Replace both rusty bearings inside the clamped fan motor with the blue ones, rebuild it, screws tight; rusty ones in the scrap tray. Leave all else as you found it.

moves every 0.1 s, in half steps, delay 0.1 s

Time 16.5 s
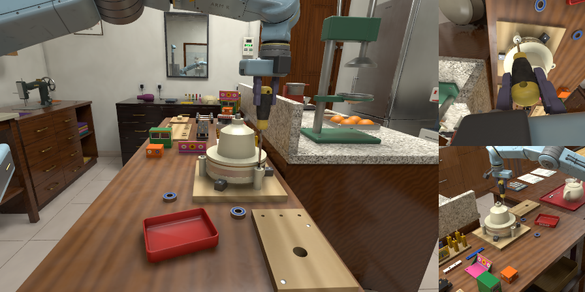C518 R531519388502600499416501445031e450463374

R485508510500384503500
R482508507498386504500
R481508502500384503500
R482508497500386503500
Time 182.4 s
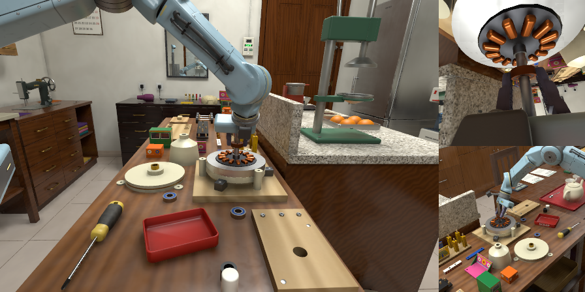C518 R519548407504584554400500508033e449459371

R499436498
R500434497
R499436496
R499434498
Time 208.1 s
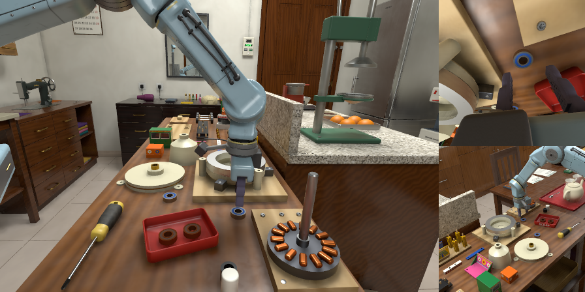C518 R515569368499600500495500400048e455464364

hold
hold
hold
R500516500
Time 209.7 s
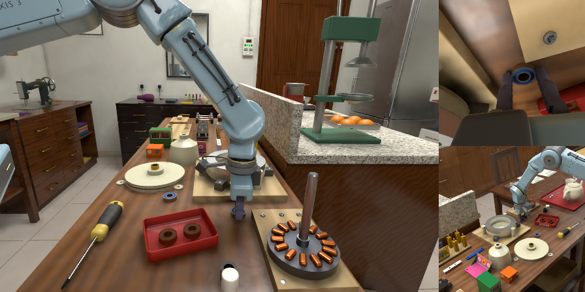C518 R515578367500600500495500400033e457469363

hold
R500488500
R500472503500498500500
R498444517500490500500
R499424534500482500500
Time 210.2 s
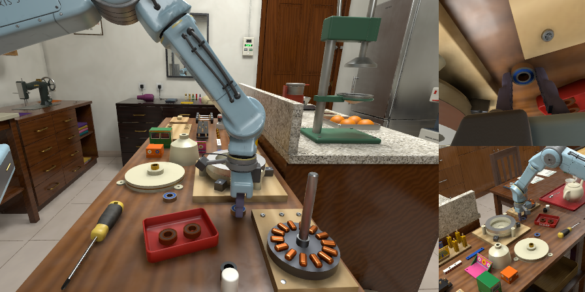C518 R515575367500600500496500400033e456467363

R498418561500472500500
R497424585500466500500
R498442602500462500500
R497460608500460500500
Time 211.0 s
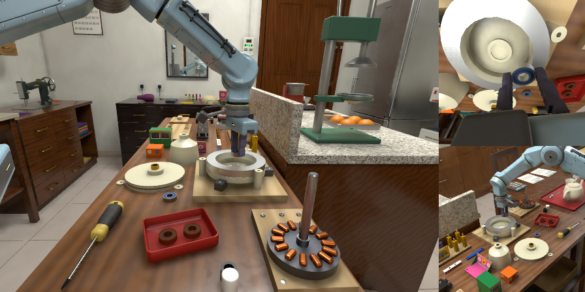C518 R513554405500600499542499409033e448464379

R500540526502494499500
R499546508
R500532500
hold
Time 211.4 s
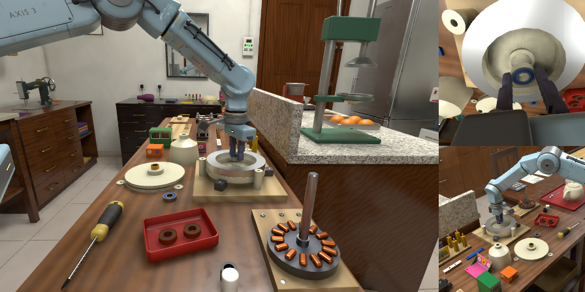C518 R513561410500600500546500411033e449469381

R500500500
hold
R500502500
R500512500
R500522500
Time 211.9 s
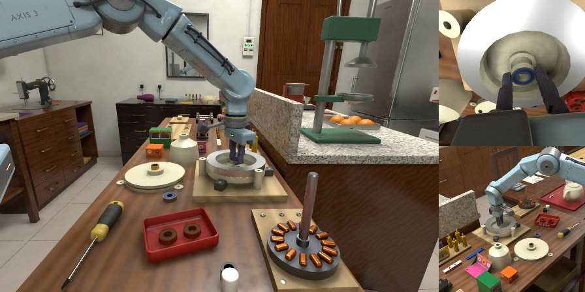C518 R513563410500600500546500411033e449470381

R500522500
R500516500
R500514500
R500516500
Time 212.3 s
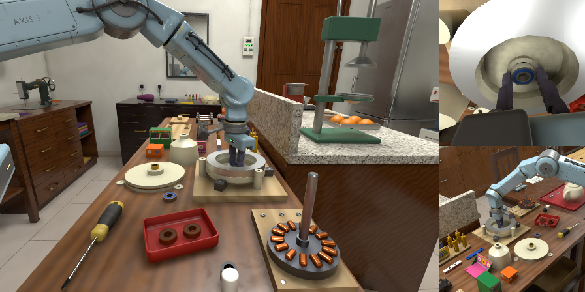C518 R513567410500600500546500411033e450472382

R500522500
R500528500
R500528500
hold
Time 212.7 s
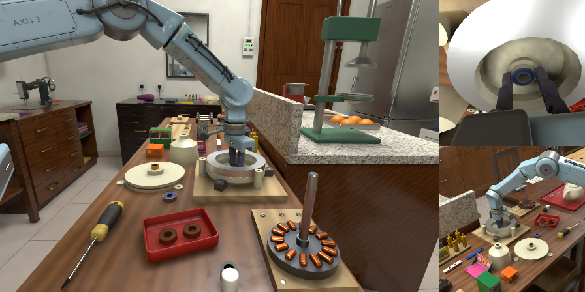C518 R513568410501600500546499411033e450473382

hold
R500512500
R500504500
R500502500
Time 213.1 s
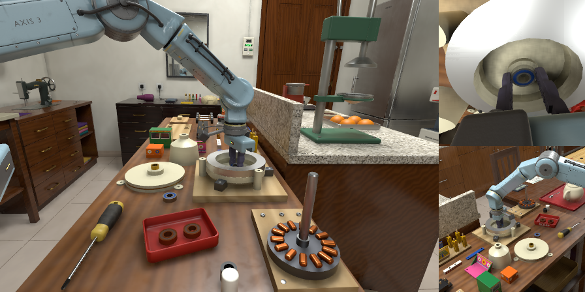C518 R514568410501600500546500411033e450473382

R500502500501500502511
hold
hold
hold
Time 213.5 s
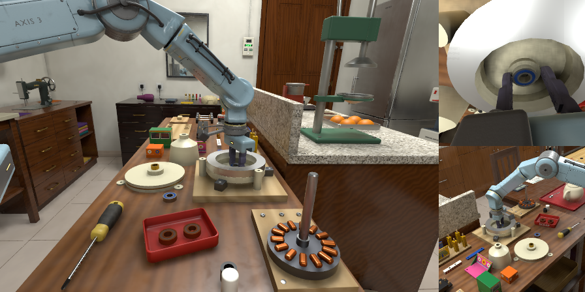C518 R513568410500600500546500411044e450473382

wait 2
R500500500
R498496501
R498480504
R500464500497500500497
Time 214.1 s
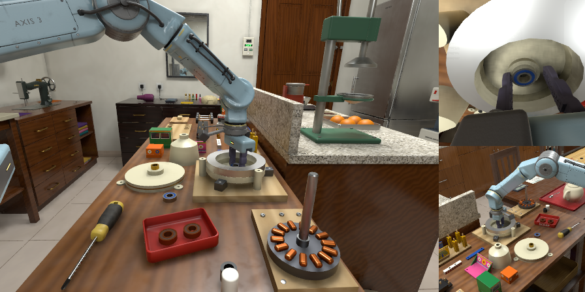C518 R513567410500600500545500411044e450472382

R505458483
R511456463500500500495
R519452438
R524446421
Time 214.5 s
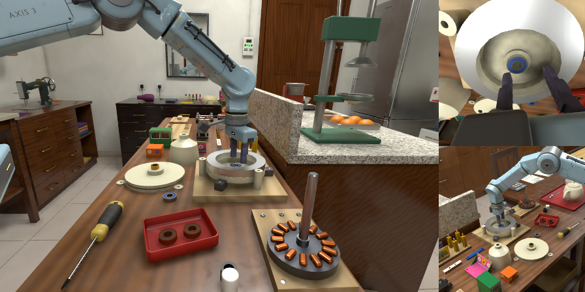C518 R514559407500600499546499411044e449467379

R524446416
R526446412500500500493
R528450410
R529452409500500500497
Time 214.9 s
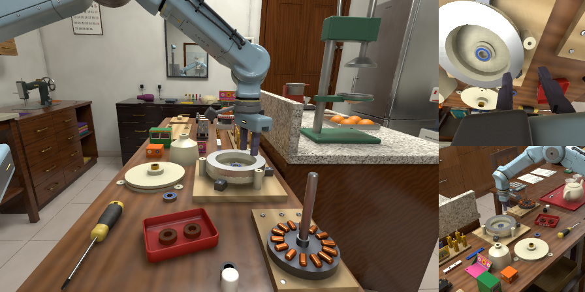C518 R520546386500600500546500411032e451457365

R530454406
R530456404
R530462404
R530466406
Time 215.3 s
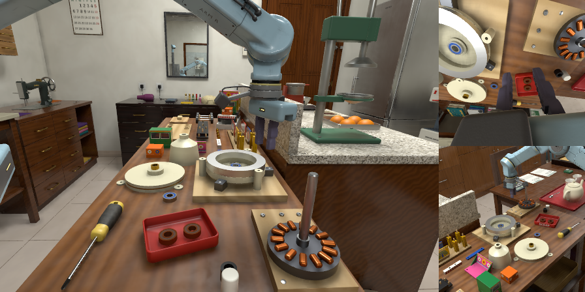C518 R526537368500600500545500411030e452454356

R531468402
R530472401
R528480408
R525488420
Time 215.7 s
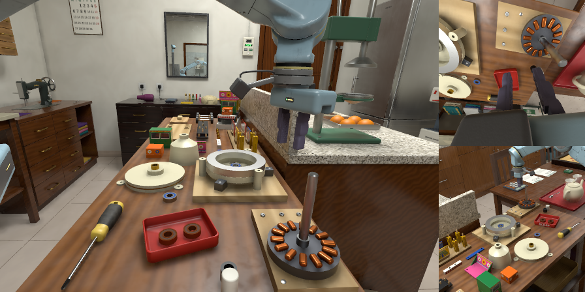C518 R533530344500600500545500411030e455455342

R519496438
R513502453
R507516477500498500500
R502526493
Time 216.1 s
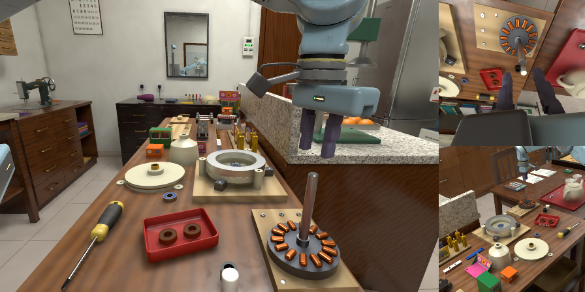C518 R537529333500600500545500411030e457458336

R501520502500500500500
hold
hold
hold
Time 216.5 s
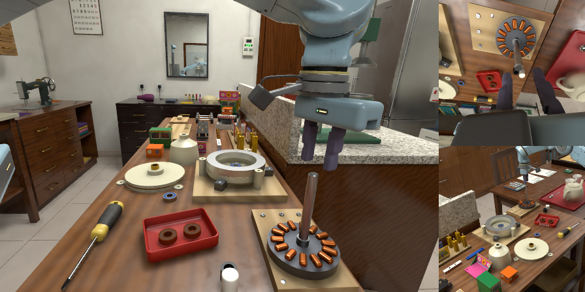C518 R537533332500600500546500411030e458460336

R503514500
R503530500
R503546500
R502554499
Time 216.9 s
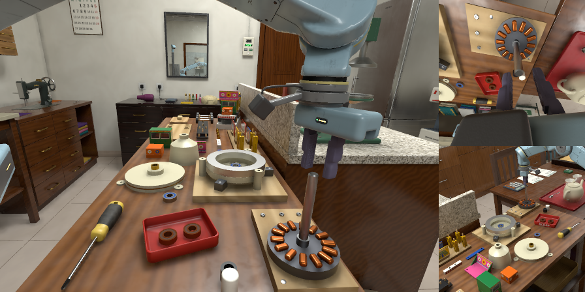C518 R538537332500600500546500411030e459462336

R502558499
R502552499500500500490
R502530496
R503508495
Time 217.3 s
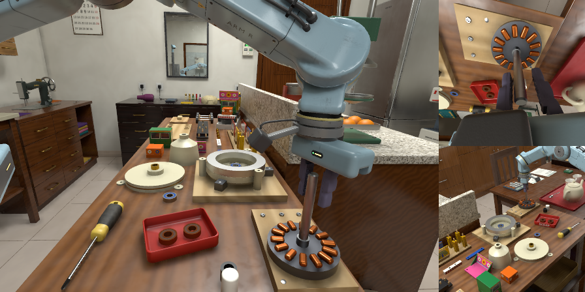C518 R538549331500600500546500411020e462468335

R502498496
hold
hold
R500500497500500500480
hold
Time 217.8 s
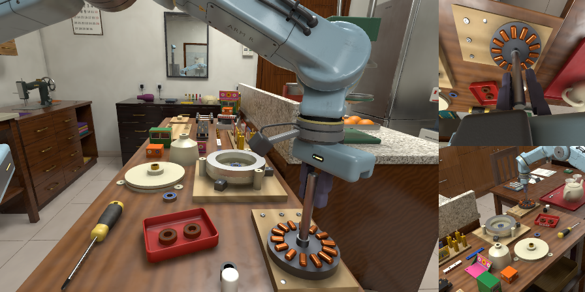C518 R538548331500600500546500411020e462468335

hold
hold
hold
hold
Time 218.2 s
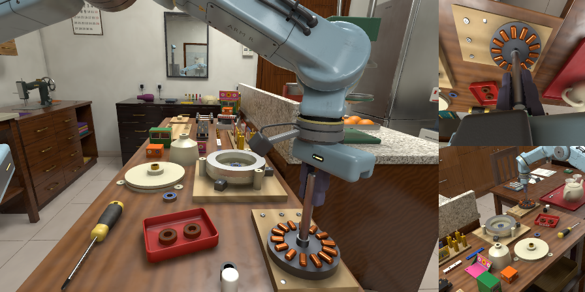C518 R538548331500600500546500411015e462468335

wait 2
R499482498
R500466500
R502450499
R500444503
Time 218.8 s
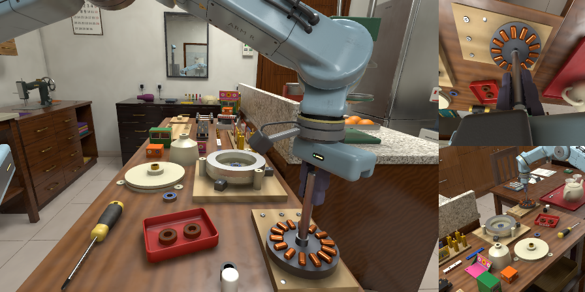C518 R538547331499600500546501411015e462468335

R494442521499504498500
R487446547500506500500
R479446576502510499500
R472448592502516499500
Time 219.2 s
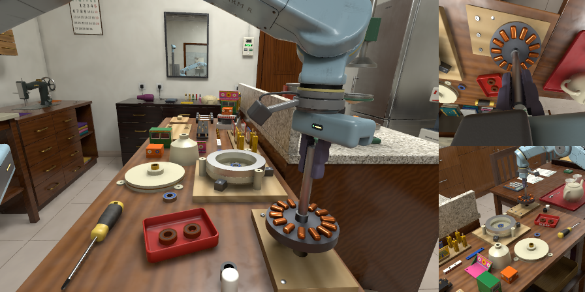C518 R537537335499600500544500410015e459462338

R470450602499520498500
R468454603497522500500
R468460606500524500500
R468464606500524500500
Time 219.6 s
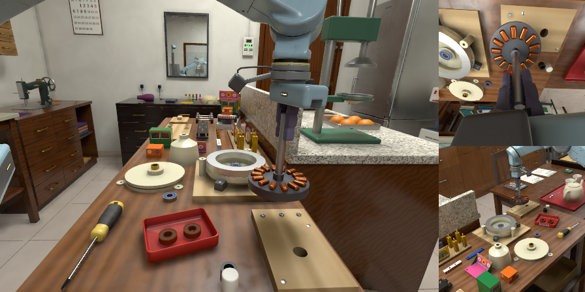C518 R531528357500600499530500405015e453453351

R466470605500524500500
R466474607500524500500
R466478607500522500500
R469484605499520498500
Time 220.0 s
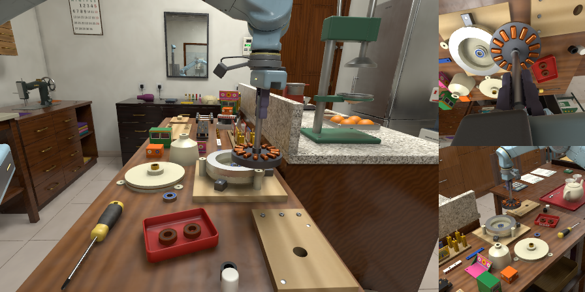C518 R524524380500600500512500401015e447450363

R470492602500518500500
R472496592500514500500
R479498566498510501500
R485506545498506501500
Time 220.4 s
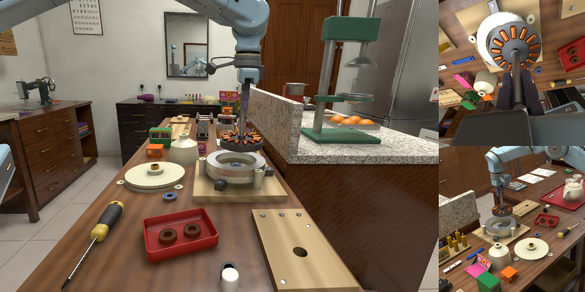C518 R517523402500600501498501400015e443452375

R491518523
R495528507
R497532497
R499528498
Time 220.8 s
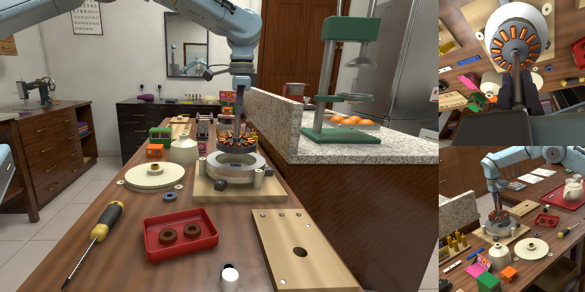C518 R516529409500600501495501400015e442455379

R499512498
R497496497
hold
hold
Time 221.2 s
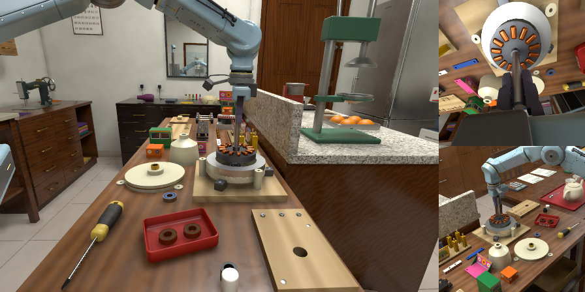C518 R516534409500600500496500400015e443457380

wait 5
R499500496
R501510494
R501510494
R499504498
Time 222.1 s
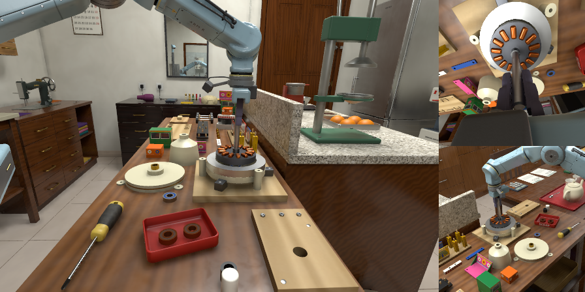C518 R516537408500600500496500400015e444458380

R497500500
R499500498
R499504498e499506508
R499508498
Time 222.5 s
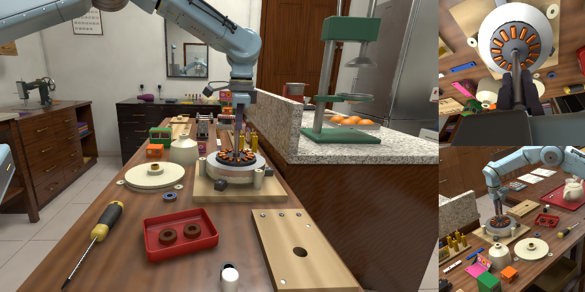C518 R516538408500600500495500400015e444459380

R497508500
R497512500
R497514500498500501500
hold
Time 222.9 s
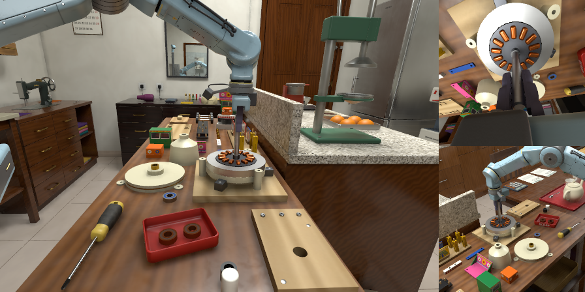C518 R516540408500600500495500400015e444460381

hold
R497502500
R497492500
R497490500
R497498500500500500510
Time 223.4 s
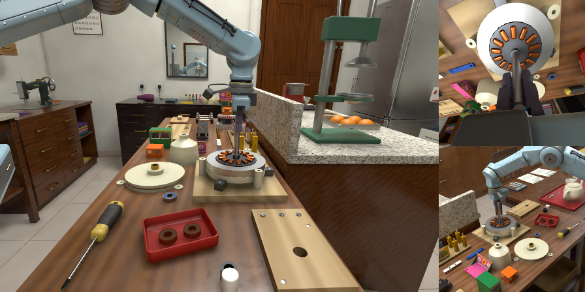C518 R516540408500600500495500400015e444460381

hold
R499498498
hold
hold
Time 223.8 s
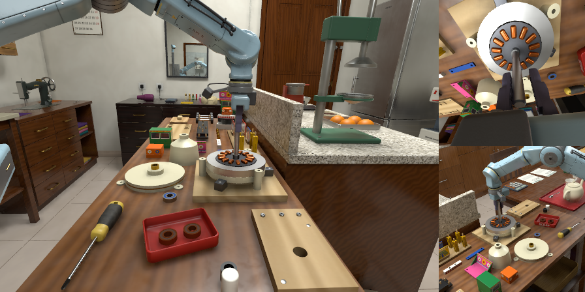C518 R516539408500600500496500400025e444459381

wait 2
R500500503
R500494503
R500472503
R500448503
R500440503
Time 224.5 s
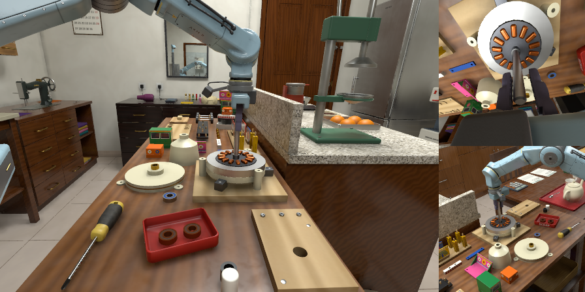C518 R515535408500600500495500400025e443457381

R497452503500500500503
R481476502501500504500
R457502501500500510507
R432530493500500516500
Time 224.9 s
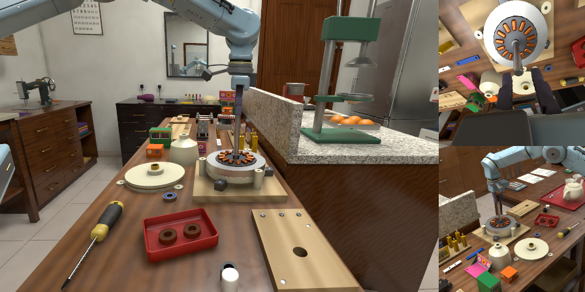C518 R512527409498600500495500400030e440452380

R420548480501500523508
R416562460501500530500
R427568446502500534507
R437572435502500537500
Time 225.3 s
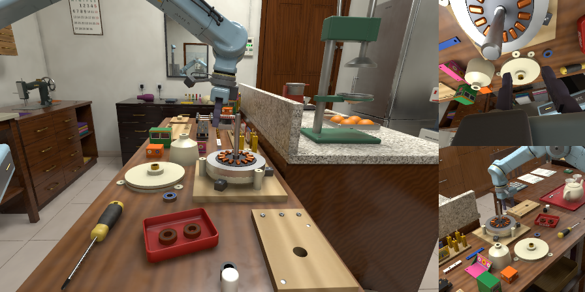C518 R496539403480598501496500400044e440449377

R446574433502500537500
R450578432501500536500
R455578439501500530500
R457574453502500524500
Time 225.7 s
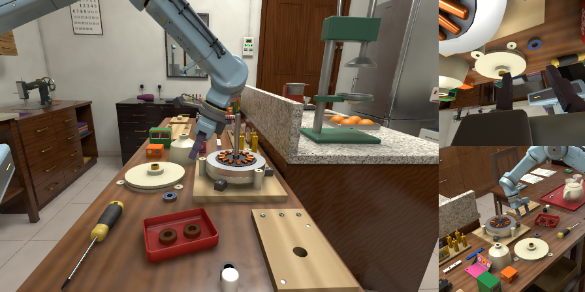C518 R485553390458591502495500400048e446455372

R460568470500500518500
R471550487499500508500
R479534496500500503500
R490516500
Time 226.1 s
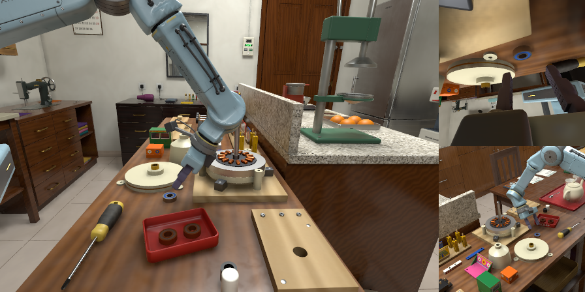C518 R477568383446584502495500400048e452464370

hold
hold
hold
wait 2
R503500500
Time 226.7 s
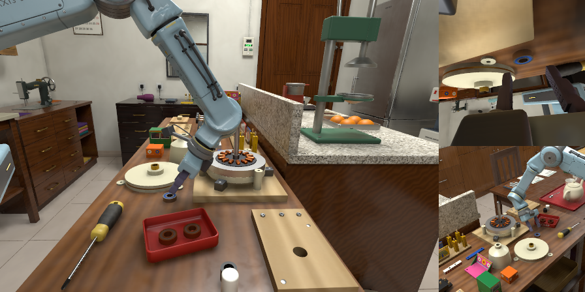C518 R476569383446584502495500400048e452464370

hold
hold
hold
R490520500
R480538501
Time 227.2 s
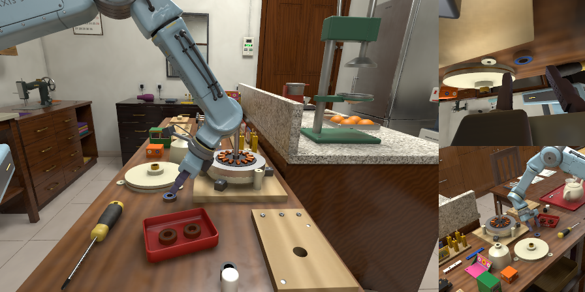C518 R476569383446584502495500400048e453464370

R477540501
R480530498500500500491
R486518496
R495506497
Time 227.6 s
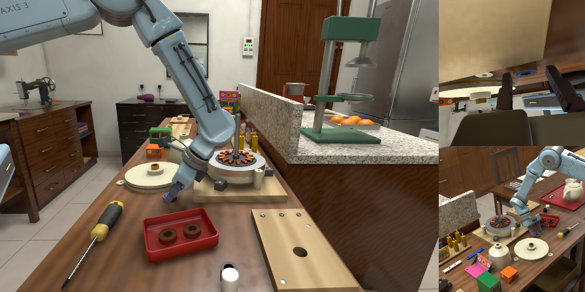C518 R471578383445584502495500400041e454468371

R500500497
hold
R500500500500500500461
R500500500
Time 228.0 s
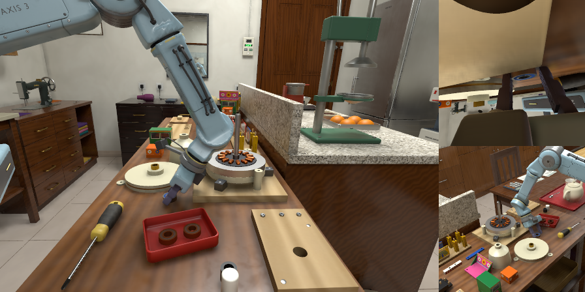C518 R471578383446584502495500400037e454468371

hold
hold
hold
hold
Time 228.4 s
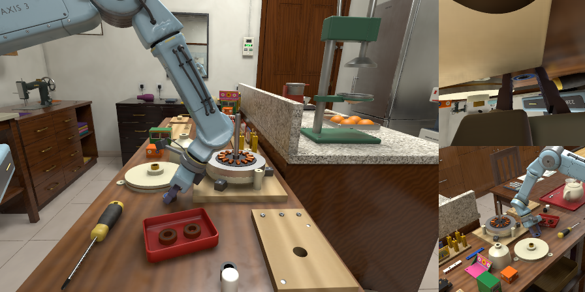C518 R471578383446584502495500400033e454468371

R500488500
R503474500500502500500
R516456507500514500500
R532442518500530500500
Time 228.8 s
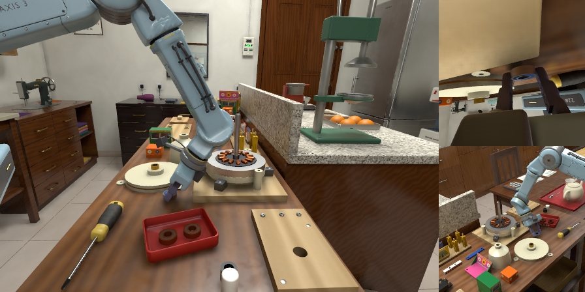C518 R472574383446584503494500400033e453464370

R551424525500550500500
R561416530500568500500
R568416533500578500500
R565420532500580500500
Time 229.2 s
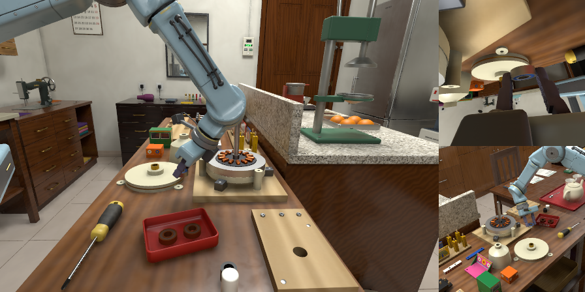C518 R481560388450584521461499408033e451458367

R564424531502580499500
R565424529502580499500
R567426528500580500500
R570422528500580500500
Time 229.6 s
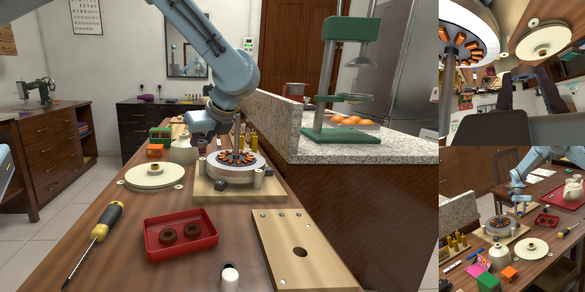C518 R497541395474584548412500453033e444448366

R568424527500570500500
R566430524502558499500
R553448521502542499500
R538466515500526500500
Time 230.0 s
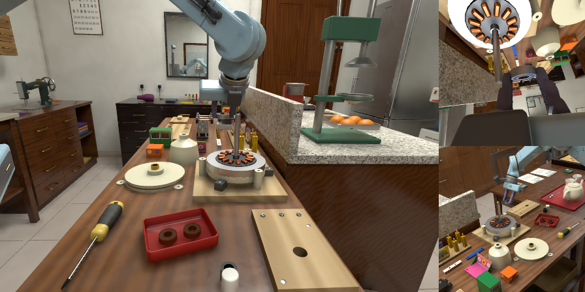C518 R510527400497584554400500496033e440444369

R521492506499512498500
R507514502
R500514500500500500500
hold
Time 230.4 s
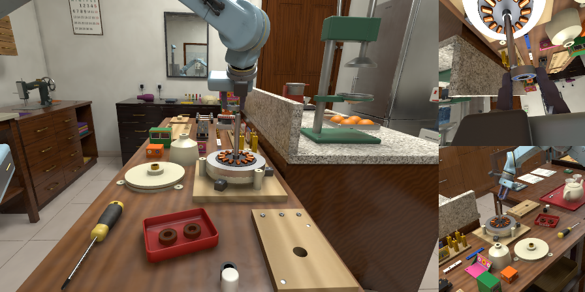C518 R515524402505584554400500508033e440445371

hold
hold
R508500509
R515502519
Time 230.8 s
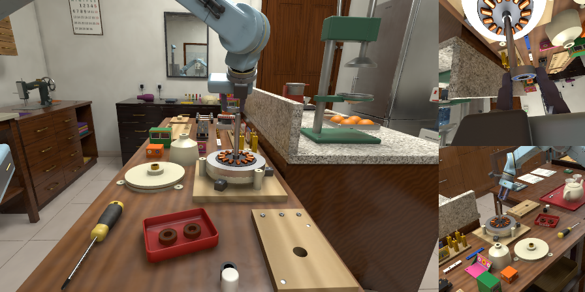C518 R515525402504584554400500508033e440445371

R518504522
R515504519
R509506511
R504512505
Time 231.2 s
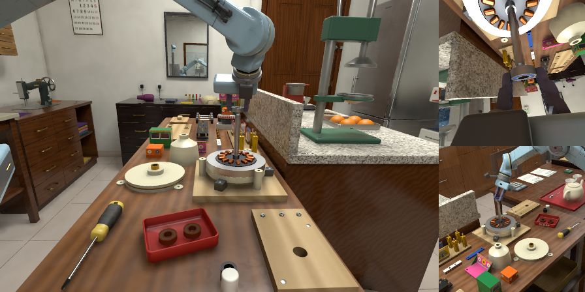C518 R519525406504584554400500508033e442449372

R500512500
R500512500
R500518500
R500524500
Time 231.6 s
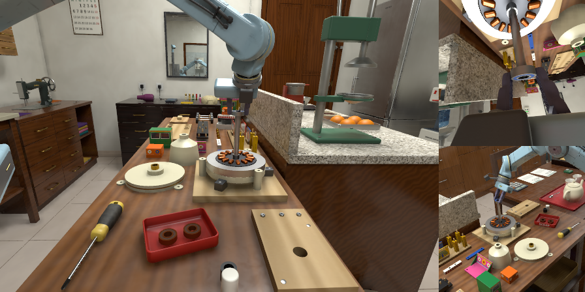C518 R519529407504584554400500508033e443451373

R499528498
R500526500
R500516500
R500504500
